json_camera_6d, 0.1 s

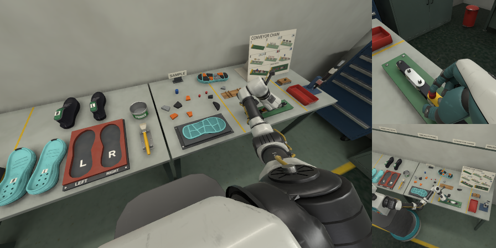R 503 -120 751, 35 11 93, 76 55 -35, 12, tips 15 26 125, 17 64 125, 7 43 74, -10 40 66, -21 39 59. Base. Camera 602, 1 -57 -82
{"arm": {"position": [0.503, -0.120, 0.751], "rotation": [0.549, -0.828, -0.111, 0.760, 0.551, -0.345], "gripper": 0.012, "thumb": [0.015, 0.026, 0.125], "index": [0.017, 0.064, 0.125], "middle": [0.007, 0.043, 0.074], "ring": [-0.010, 0.040, 0.066], "little": [-0.021, 0.039, 0.059]}, "base": [0.000, 0.000, 0.000]}

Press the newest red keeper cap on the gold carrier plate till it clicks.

{"arm": {"position": [0.500, -0.111, 0.764], "rotation": [0.563, -0.822, -0.088, 0.763, 0.557, -0.326], "gripper": 0.013, "thumb": [0.015, 0.027, 0.125], "index": [0.014, 0.067, 0.126], "middle": [0.007, 0.043, 0.074], "ring": [-0.010, 0.040, 0.066], "little": [-0.021, 0.039, 0.059]}, "base": [0.000, 0.000, 0.000]}
